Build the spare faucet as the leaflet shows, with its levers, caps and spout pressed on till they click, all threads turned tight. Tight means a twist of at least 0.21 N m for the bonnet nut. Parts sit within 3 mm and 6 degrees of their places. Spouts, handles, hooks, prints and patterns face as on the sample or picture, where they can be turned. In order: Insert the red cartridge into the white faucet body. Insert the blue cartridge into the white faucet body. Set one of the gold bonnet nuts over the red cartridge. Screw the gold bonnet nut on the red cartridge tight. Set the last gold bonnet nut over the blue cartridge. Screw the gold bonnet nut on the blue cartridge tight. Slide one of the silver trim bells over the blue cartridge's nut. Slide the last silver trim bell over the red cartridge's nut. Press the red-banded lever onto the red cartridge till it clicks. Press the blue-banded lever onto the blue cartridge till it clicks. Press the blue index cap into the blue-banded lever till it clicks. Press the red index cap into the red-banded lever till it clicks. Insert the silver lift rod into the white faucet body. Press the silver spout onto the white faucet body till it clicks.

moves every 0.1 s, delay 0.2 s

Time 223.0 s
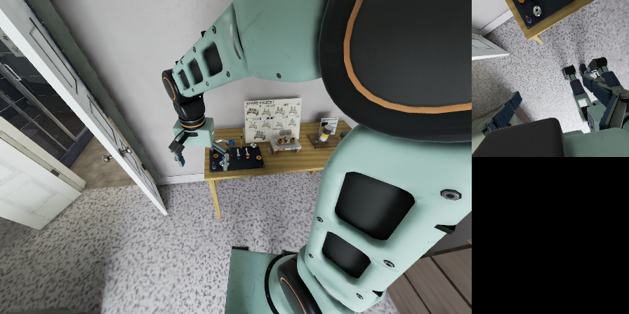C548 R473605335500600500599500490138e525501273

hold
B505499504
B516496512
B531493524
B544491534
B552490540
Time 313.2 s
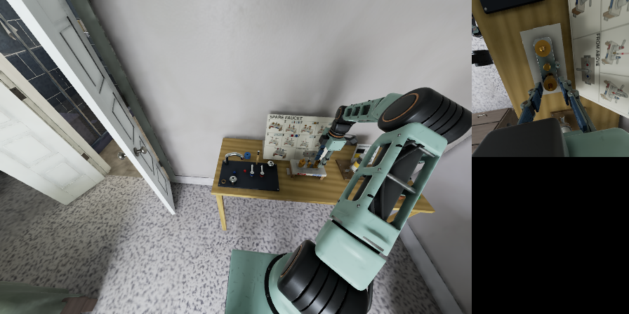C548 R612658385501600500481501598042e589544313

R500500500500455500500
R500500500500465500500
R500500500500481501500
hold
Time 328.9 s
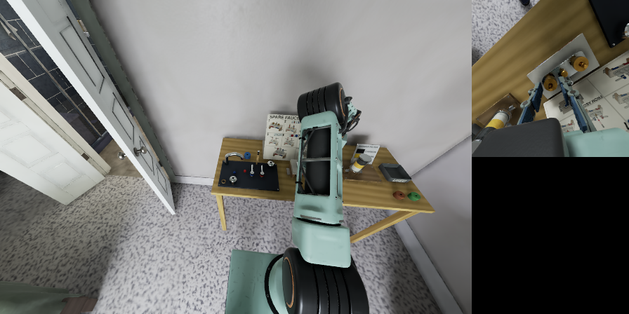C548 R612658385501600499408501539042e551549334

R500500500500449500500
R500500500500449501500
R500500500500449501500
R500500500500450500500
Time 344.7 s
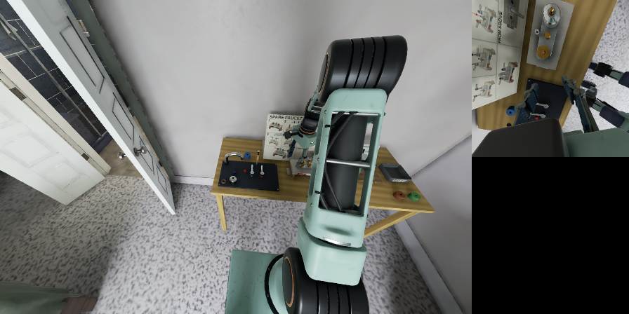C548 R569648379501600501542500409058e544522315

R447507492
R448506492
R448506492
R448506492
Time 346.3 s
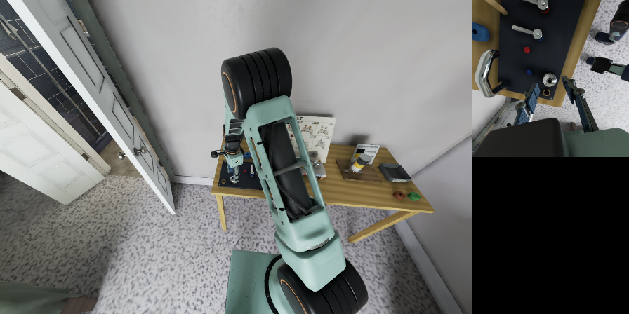C548 R498665369500600501542500409058e507527314

hold
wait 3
R500505501
R500512502499500500500
R500518502
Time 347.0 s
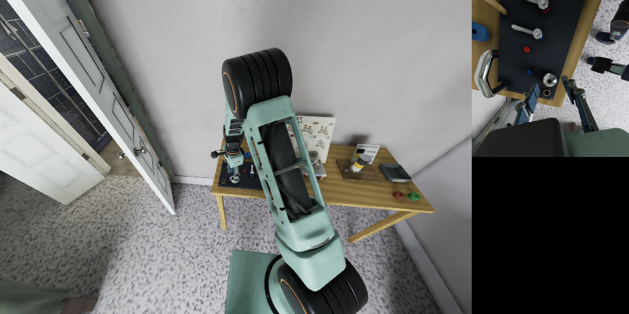C548 R498665369500600501542501409058e508527314

R500519501
R500515500
R500510500
hold
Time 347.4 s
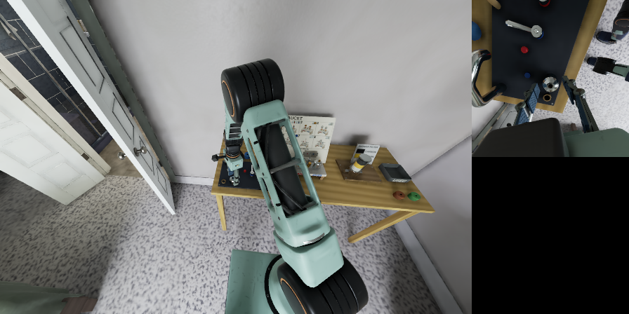C548 R498673369500600500542500409058e506533318

R500501500
hold
R500500500500500500470
hold
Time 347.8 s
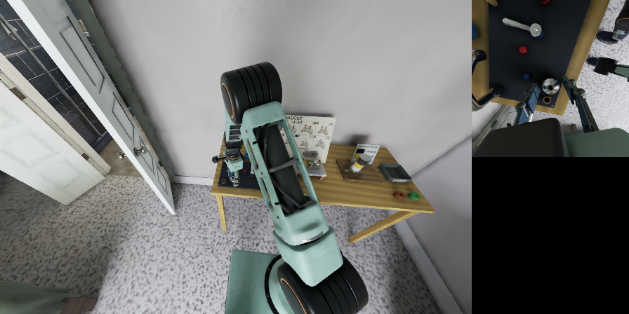C548 R498675369500600500542500409058e506533319

hold
hold
hold
hold
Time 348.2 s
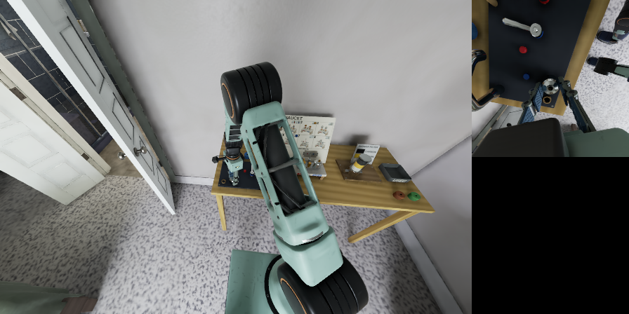C548 R498675369500600500542500409038e506533319

hold
hold
R500494500
R501486500500499500500
R507477501500495500500
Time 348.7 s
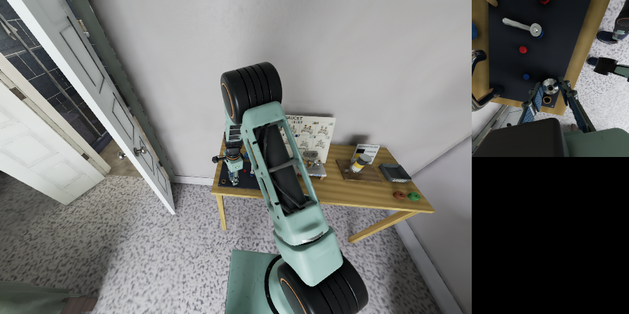C548 R498675369500600500542500409038e506533319

R516471503500490499500
R529471506500482500500
R540474508500475500500
R547479509500471500500
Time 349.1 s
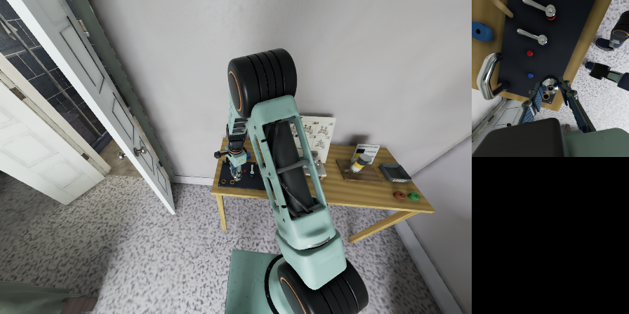C548 R505662371501600500556500417038e513525315

R548483509500470500500
R548485510500469500500
R548486510499469499500
R549486510500469499500
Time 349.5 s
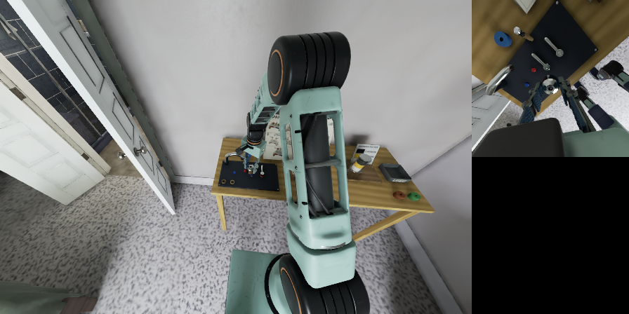C548 R526654375500600500587500450038e529521314

R549486510500468500500
R548487510500469500500
R548487510500469500500
R548487509500469500500
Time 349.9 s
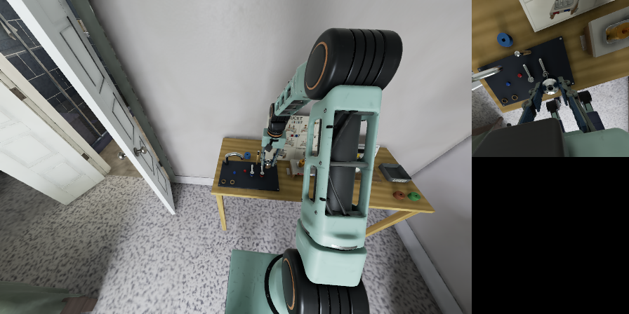C548 R544649378501600500599499490038e540520313

R549487509500469500500
R549487510500468500500
R549488510500468500500
R547491509500470499500
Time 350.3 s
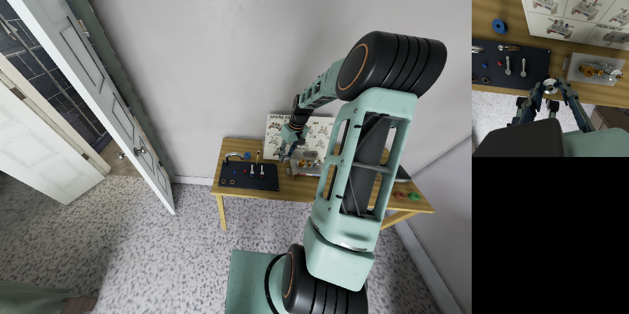C548 R569643383500600499591500542038e557523312

R544496509501472499500
R535503507501477500500
R527509505500482500500
R514511503500490500500
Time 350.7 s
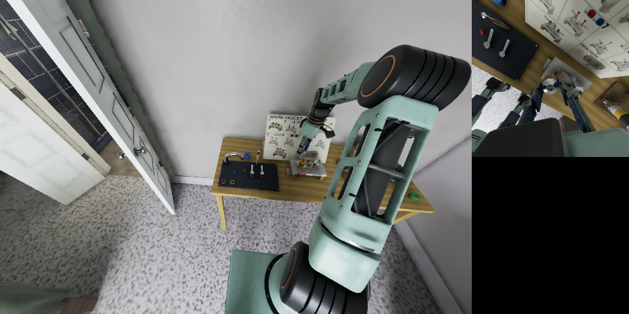C548 R586640386501600499568500573038e566526312

R505509501500496499500
R502505500
hold
R500500500
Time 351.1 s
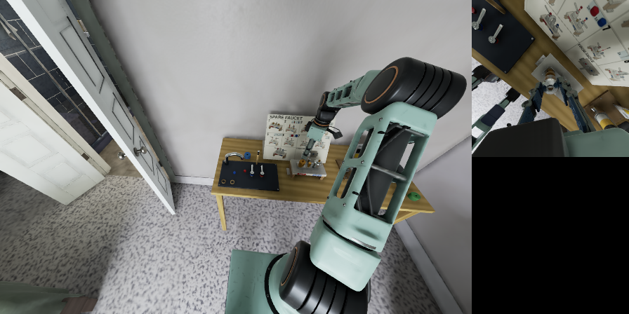C548 R592645387501600499558500582038e572531314

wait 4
R500503500501500500500
R500506500
R500508499
R500510499
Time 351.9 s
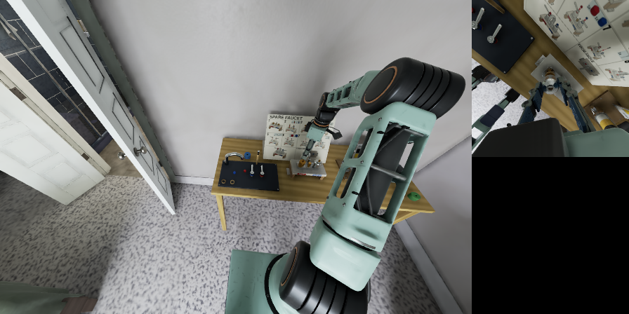C548 R592646387501600500558499581038e572531315

R500513500
R500515500
R500515500
R500514500
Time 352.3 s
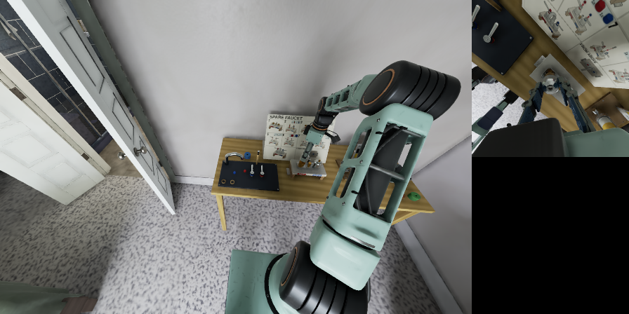C548 R592650387501600500558499581038e572533316

R499514500
R499512500
R500509500501500500500
R500507500
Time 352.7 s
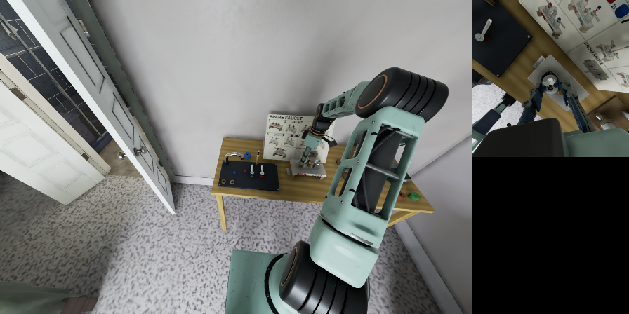C548 R592657387501600500558500581038e573536318

R500504500
hold
hold
R500501500500500500517
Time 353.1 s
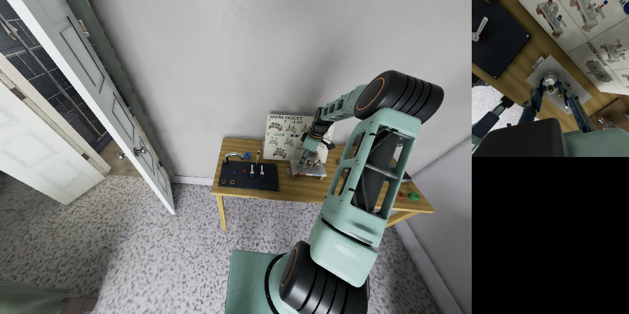C548 R592660387501600500558499581038e574537319

hold
hold
hold
hold
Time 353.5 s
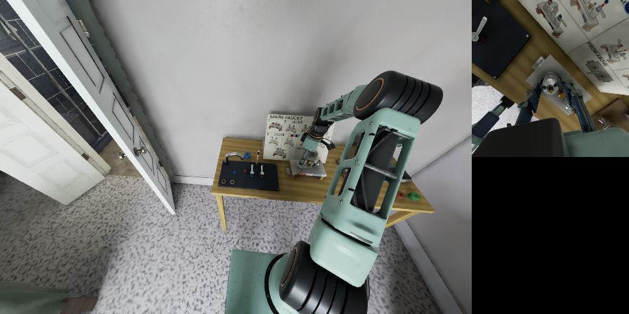C548 R592660387501600500558499581055e574537319

hold
R500493500
R498485500500501500500
R491476499499505500500
R481470497499511501482
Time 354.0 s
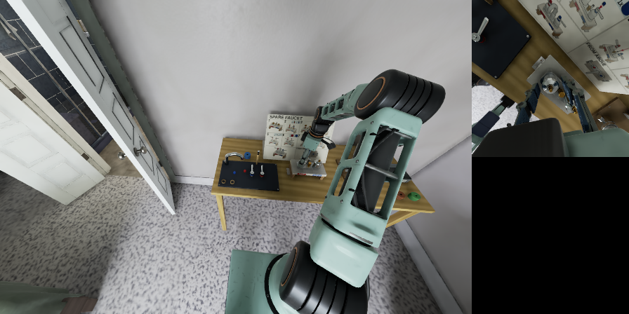C548 R591657387501600500559499581055e573535318

R467477495499518500500
R456489492498525500500
R450503492497528500500
R450511492498529500500
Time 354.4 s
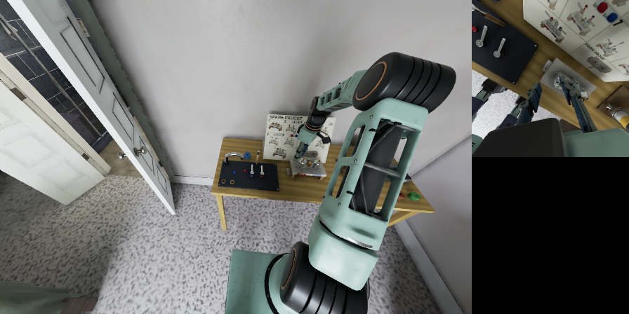C548 R581648386501600499574500567042e567529315

R449516492498529500500
R450518492498528500500
R453520493498527500500
R456522493498526499500
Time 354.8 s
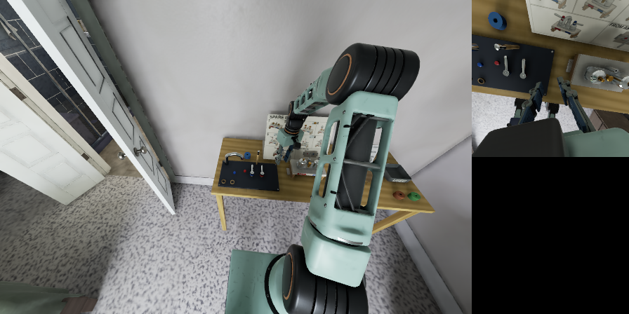C548 R556654382500600496597501524037e550526318

R464522495498521499500
R473520496498515500500
R485516497499509500500
R493512499500504500500
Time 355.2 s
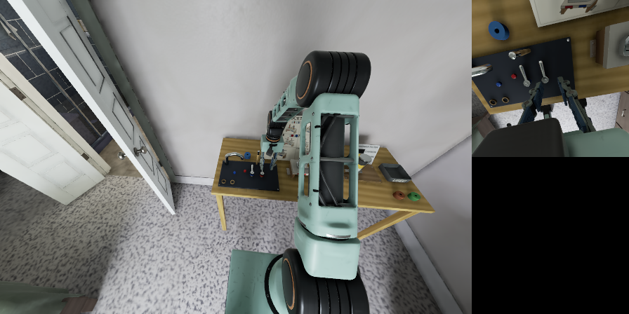C548 R540663379500600493600499492037e539530323

R498506500
R500501500
hold
hold
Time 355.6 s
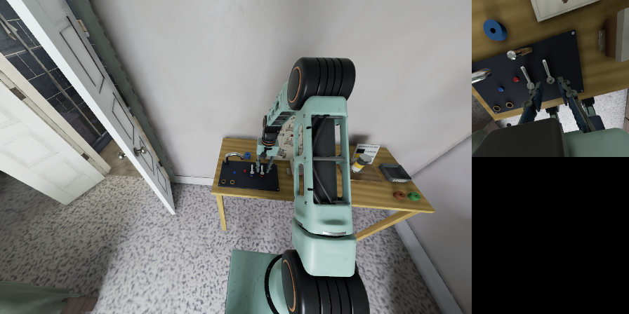C548 R538666379500600493599499489037e538532324

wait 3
R500505500500499500500
R501511499500498500500
R501516499
R500517500
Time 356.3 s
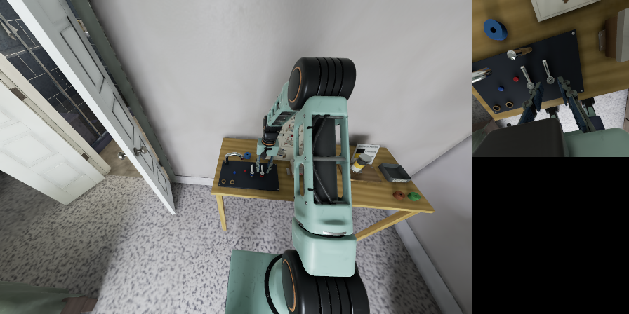C548 R538668379500600493599499490037e538533325

R499514500
R500509500
R500504500
hold
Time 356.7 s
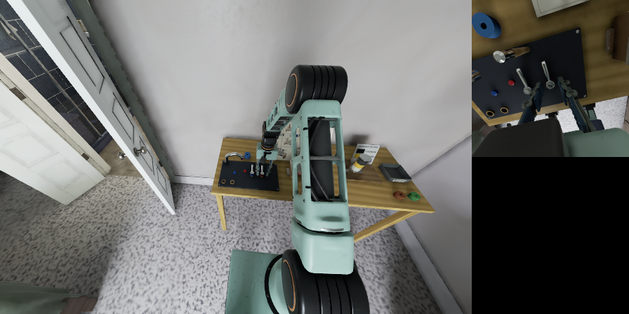C548 R538674379500600493600499491037e538536328

hold
R500500500500500500472
hold
hold
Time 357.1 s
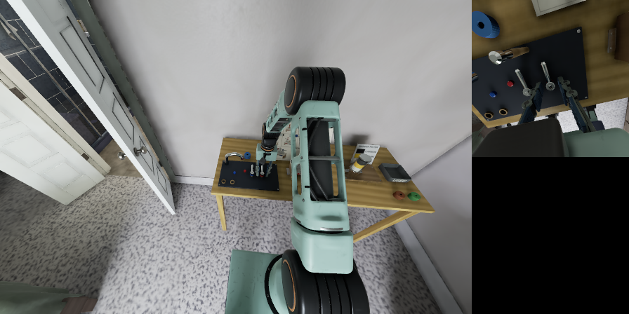C548 R538675379500600493600499491037e538537328

hold
hold
hold
hold
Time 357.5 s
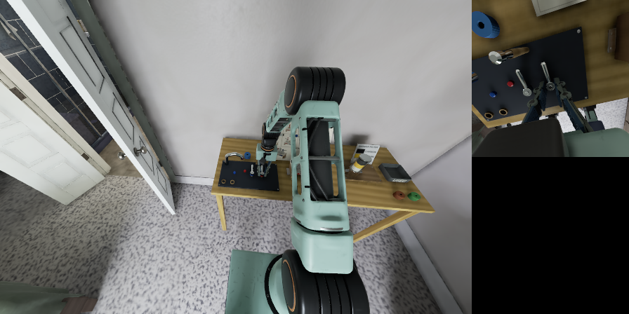C548 R538675379500600493600499491020e538537328

hold
R500493500
R502485500500499500500
R510477501500492501500
R520472503501483501500
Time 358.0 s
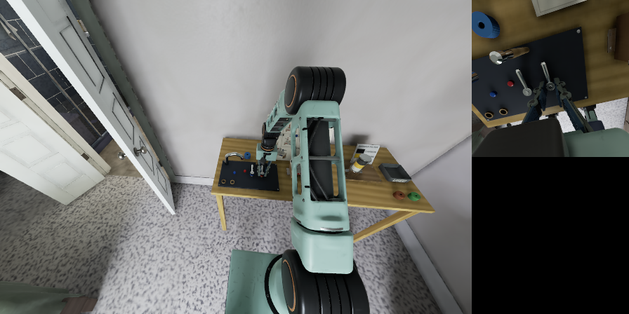C548 R538674379500600493600499491020e538536328

R533470505501473502500
R542472507501465502500
R548474508502461502500
R548476508503460502500
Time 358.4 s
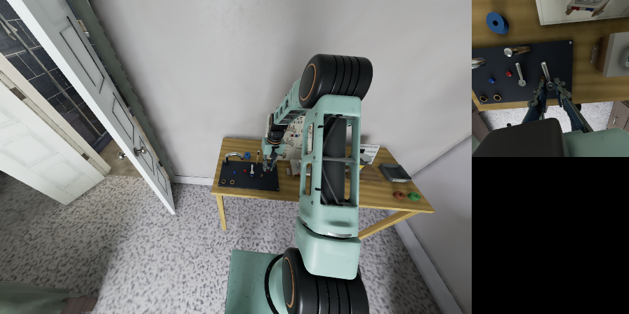C548 R549661380500600494597501522020e550529321

R548478507502460501500
R547480507502460501500
R546483508502461501500
R544486507502464500500
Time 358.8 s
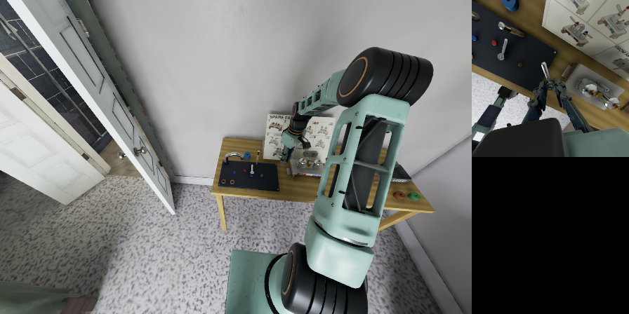C548 R570650383500600497567502574020e565528315

R538492506502468500500
R529498504502475500500
R519504503502484500500
R509506502501492499500
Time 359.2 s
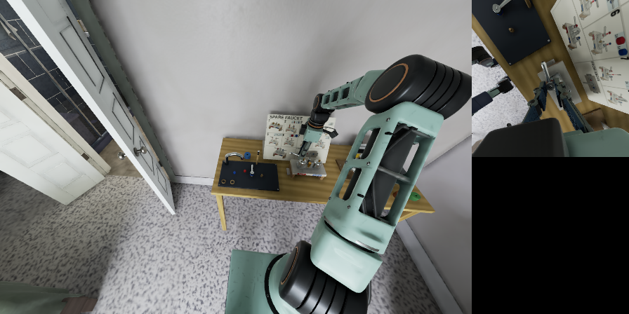C548 R587646386500600499526501596020e574530313

R503505501500497499500
hold
hold
hold
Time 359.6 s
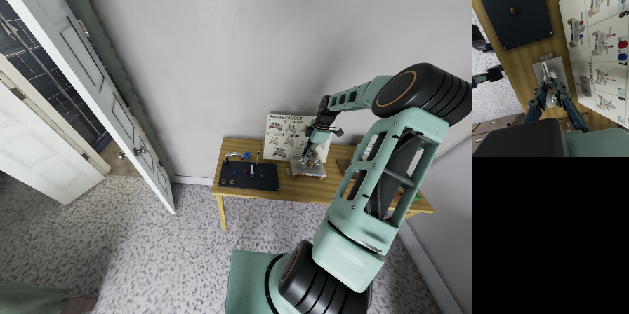C548 R592648387500600500510500599020e577533313

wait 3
R499502500
R499505500500499500500
R500508500
R500508500
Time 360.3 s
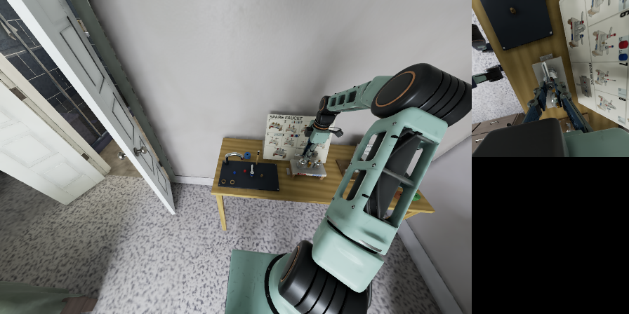C548 R592648387500600500510500599020e577533313

R500507500
R500506500
R500504500
hold
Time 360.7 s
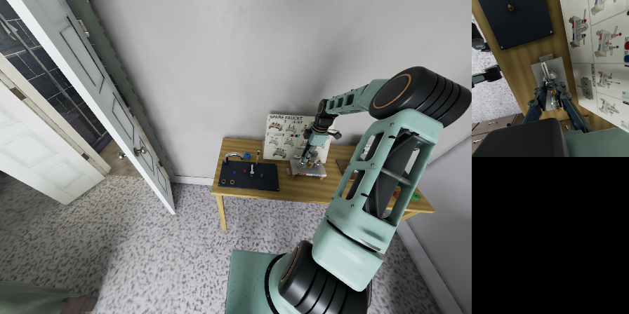C548 R592652387500600500510500600020e578534314

hold
R500503500
R500506500
R500509500
R500513500
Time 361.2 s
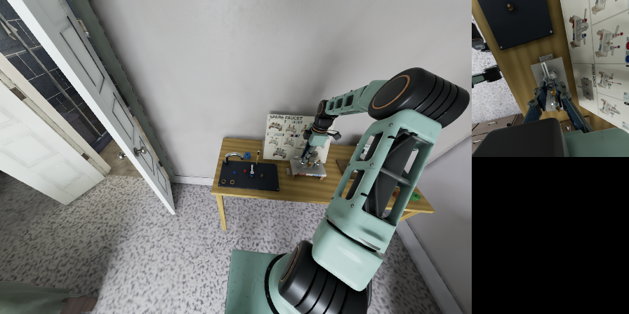C548 R592652387500600500510500600020e578535315

R500515500500500501500
R500517500
R500518500
hold
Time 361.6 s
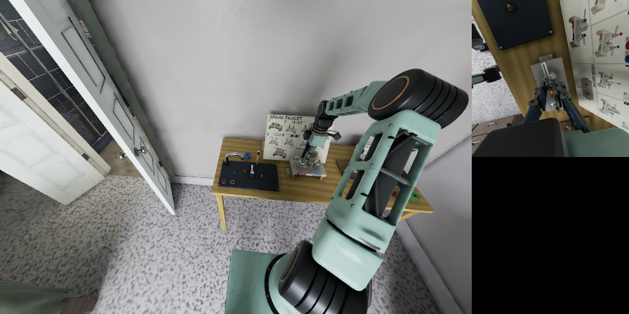C548 R592652388500600501510499600019e579536315

hold
R499512500
R499507500
R499503500
R500499500500500500500
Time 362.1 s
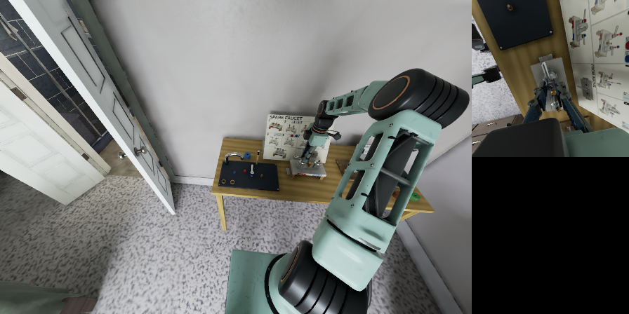C548 R592652388500600500510500600019e578535315

R500498500
hold
hold
hold
